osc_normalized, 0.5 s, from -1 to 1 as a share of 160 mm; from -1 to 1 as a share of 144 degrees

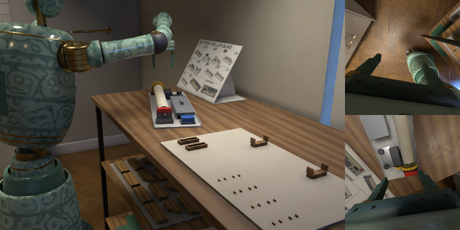R 605 -264 166, 0 0 -100, -66 75 0, 80. L 361 381 128, 0 0 -100, 0 -100 0, 110. Base. Camera -761 -1313 442, 77 56 -30, 59 -81 -1

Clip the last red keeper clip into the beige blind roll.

done
